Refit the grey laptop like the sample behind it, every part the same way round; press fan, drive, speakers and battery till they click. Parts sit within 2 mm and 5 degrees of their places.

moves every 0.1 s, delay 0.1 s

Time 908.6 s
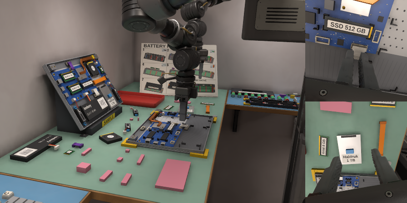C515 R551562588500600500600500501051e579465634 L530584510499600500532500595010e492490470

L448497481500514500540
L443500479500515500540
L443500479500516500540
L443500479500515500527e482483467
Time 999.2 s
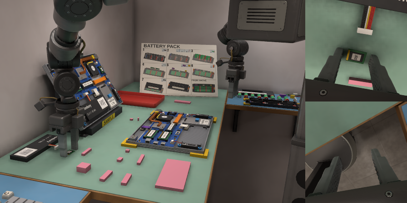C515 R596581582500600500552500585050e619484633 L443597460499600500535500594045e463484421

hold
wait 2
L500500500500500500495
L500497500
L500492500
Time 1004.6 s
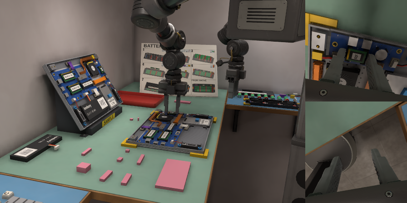C515 R596581582500600500552500585050e619484633 L526591550500600500596500473035e499490505

L500495500
hold
hold
hold
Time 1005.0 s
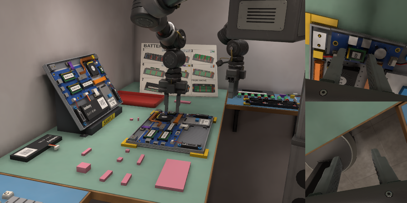C515 R596581582500600500552500585050e619484633 L526590550500600500596500473035e499490505

L500500499500500500472
hold
hold
hold
hold
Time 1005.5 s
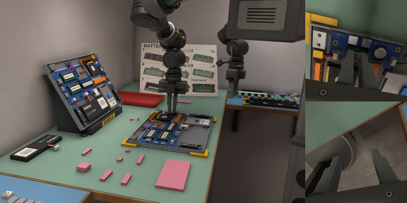C515 R596581582500600500552500585050e619484633 L526590550500600500596500473004e498490505

hold
L500501500
L500504500
L500505500
L500505500
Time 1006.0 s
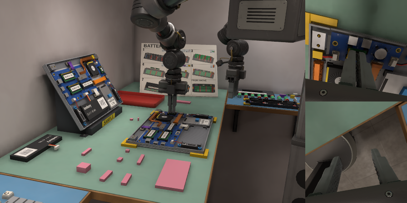C515 R596581582500600500552500585050e619484633 L526591550500600500596500473004e499490505

L500504500
hold
hold
L500502500
L500499500
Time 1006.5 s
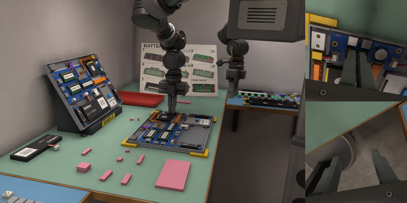C515 R596581582500600500552500585050e619484633 L526591550500600500596500473004e499490505

L500490500
L499480497
L496476485
L493478471
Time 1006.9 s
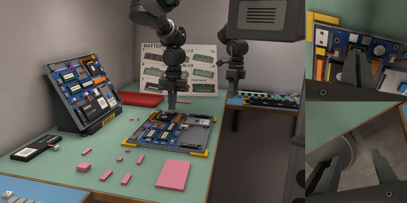C515 R596581582500600500552500585050e619484633 L526585548500600500596500473004e496486504

L488485456
L486491446500500500540
L484496441500500500540
L483498441499500500540
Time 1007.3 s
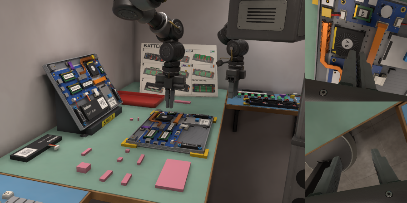C515 R596581582500600500552500585050e619484633 L521581529499600501596501473010e482484491

L482500443499500499540
L481500446499500499540
L480501448499500500534
L478500450e477495456
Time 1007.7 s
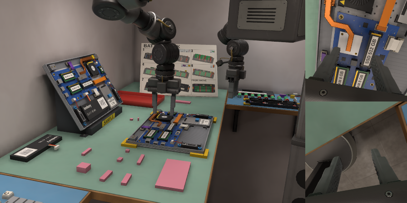C515 R596581582500600500552500585050e619484633 L514581507500600500596500473067e471484473

L475500452500501500500e479494452
L474500456e480494448
L472500459e484494448
L469500462e487493447
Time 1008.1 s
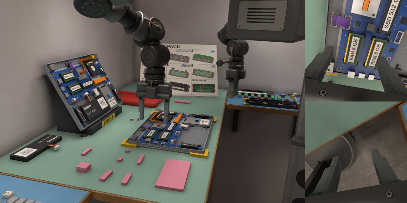C515 R596580582500600500552500585050e619484633 L504581489500600500596500472073e464481454

L466500464e490492447
L464500468e493491449
L462500472e496490453
L459500475
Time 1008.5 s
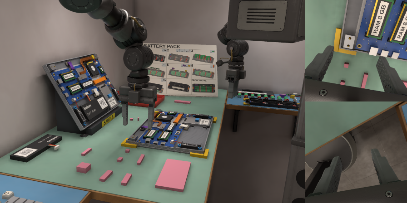C515 R596580582500600500552500585050e619484633 L490581476500600500596500472073e461478433

L456500478
L454500481
L452500485
L450500488
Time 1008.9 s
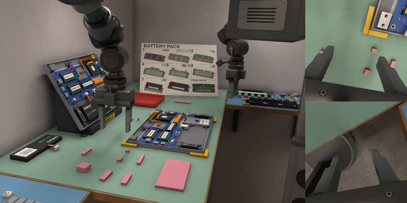C515 R596580582500600500552500585050e619484633 L472581467500600500596500472073e461474420

L448499491
L446499493
L445500496
L443501497500501500500
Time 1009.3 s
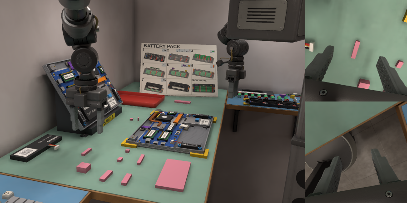C515 R596580582500600500552500585050e619484633 L451581464500600500596500472073e461473417

L442505499e497502522
L441510500
L444513502
L450512502
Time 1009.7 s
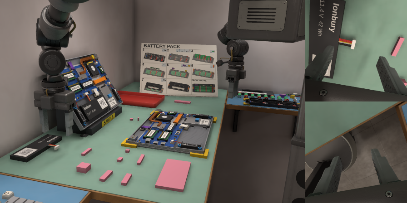C515 R596581582500600500552500585050e619484633 L428584463501600500596499471073e461476428

L462509502
L476506501
L488503500
hold
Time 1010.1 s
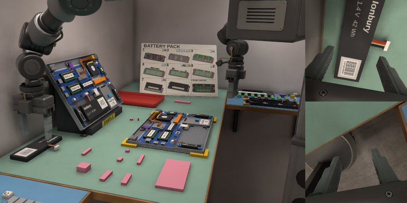C515 R596581582500600500552500585050e619484633 L417587464501600500596499471073e461481438

hold
hold
L500509500500500501500
L500518501
L501521501
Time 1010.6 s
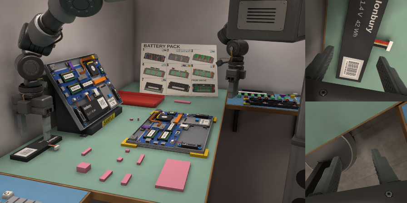C515 R596581582500600500552500585050e619484633 L417589464500600500596500471073e462484439

L500517500
L500511499
L500506500
hold
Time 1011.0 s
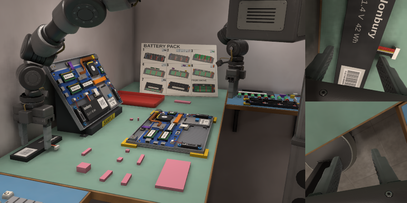C515 R596581582500600500552500585050e619484633 L417595464500600500596500471073e463488442

hold
hold
L500500500500500500478
hold
hold
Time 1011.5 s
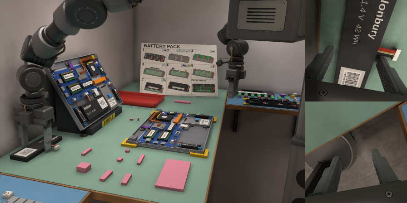C515 R596581582500600500552500585050e619484633 L417595464500600500596500471060e463488442

hold
L500498499
L500493499
L500484500500500501490
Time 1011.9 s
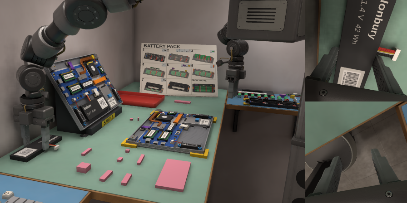C515 R596581582500600500552500585050e619484633 L417595464500600500596500471058e463487441

L500475500
L508472500500500500500
L521476499
L536479499
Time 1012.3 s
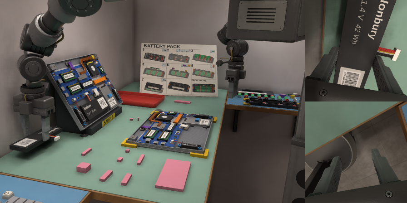C515 R596581582500600500552500585050e619484633 L420585464499600500596501471058e461478434

L548478498
L555479498
L558485498
L557492499
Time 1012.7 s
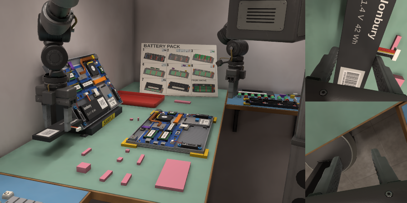C515 R596580582500600500552500585050e619484633 L440578463499600500596501471058e461471419

L556498499
L554500499e501499493
L554500500e501502496
L553499500e500503499
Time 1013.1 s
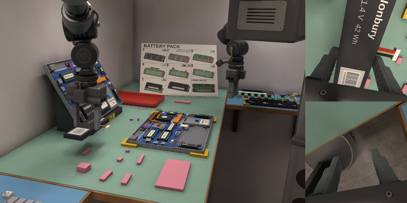C515 R596581582500600500552500585050e619484633 L461578464499600500596501471058e462471415

L551499501e500506504
L550500501e499507509
L548499503e499508515
L546500503e498508519
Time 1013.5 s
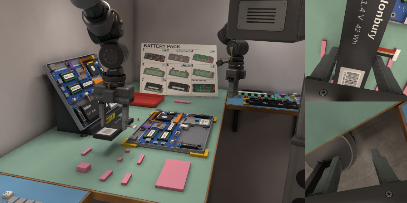C515 R596581582500600500552500585050e619484633 L481577464499600500596501471058e461473418

L545500504
L543500504
L541499505
L539499506500500499500
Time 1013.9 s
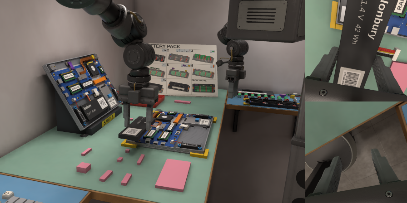C515 R596581582500600500552500585050e619484633 L498578466499600500596501471058e461478429

L537499507
L535500508
L533500509
L531499510
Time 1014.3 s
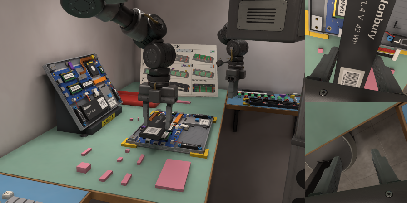C515 R596581582500600500552500585050e619484633 L512578470500600500596500471058e462483444

L530499510e512508548
L527499511e514506547
L526499512e516506545
L524499513e517505542
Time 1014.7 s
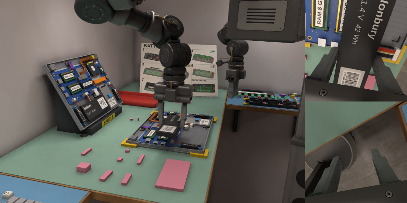C515 R596581582500600500552500585050e619484633 L523577474500600500596500471058e467486463

L523500514e518505540
L521500514e518503536
L519499515
L517501516
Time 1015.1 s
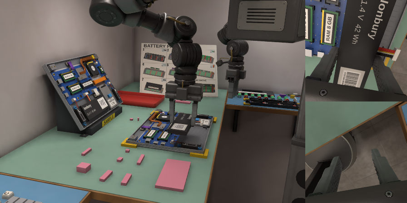C515 R596580582500600500552500585050e619484633 L531577480500600500596500471058e474487478

L516505516
L516508516
L514509517
L513510518
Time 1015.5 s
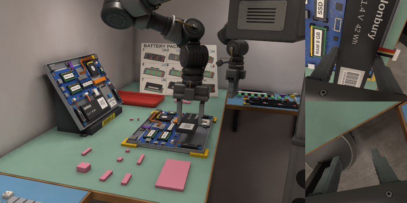C515 R596581582500600500552500585050e619484633 L537580487500600500596500471058e480491486

L513510518
L512509517
L510508517
L509507514
